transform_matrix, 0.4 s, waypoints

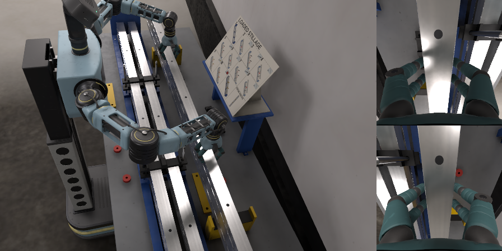R 503 -362 239, 0 0 -100, 100 2 0, 43, tips 19 -29 130, 19 30 131, -19 30 131, -19 -30 131. L 493 368 238, 0 0 -100, -100 -1 0, 43, tips 19 28 130, 19 -31 131, -19 -31 131, -19 28 130. Base. Camera 145 -1065 1265, 23 64 -74, 96 -25 8
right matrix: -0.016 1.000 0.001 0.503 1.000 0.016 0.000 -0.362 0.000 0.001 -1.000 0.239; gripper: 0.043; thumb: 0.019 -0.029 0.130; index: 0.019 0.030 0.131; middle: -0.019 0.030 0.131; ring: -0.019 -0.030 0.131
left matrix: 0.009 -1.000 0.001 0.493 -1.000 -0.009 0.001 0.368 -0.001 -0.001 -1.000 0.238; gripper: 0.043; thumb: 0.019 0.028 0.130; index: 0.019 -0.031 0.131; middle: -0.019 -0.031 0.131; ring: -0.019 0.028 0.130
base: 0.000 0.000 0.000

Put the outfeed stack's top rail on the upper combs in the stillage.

right matrix: -0.016 1.000 0.000 0.496 1.000 0.016 0.001 -0.362 0.001 0.000 -1.000 0.293; gripper: 0.028; thumb: 0.019 -0.004 0.122; index: 0.019 -0.008 0.115; middle: -0.019 -0.008 0.115; ring: -0.019 0.007 0.115
left matrix: 0.010 -1.000 0.000 0.487 -1.000 -0.010 0.001 0.367 -0.001 0.000 -1.000 0.293; gripper: 0.028; thumb: 0.019 0.002 0.121; index: 0.019 0.007 0.115; middle: -0.019 0.007 0.115; ring: -0.019 -0.008 0.114
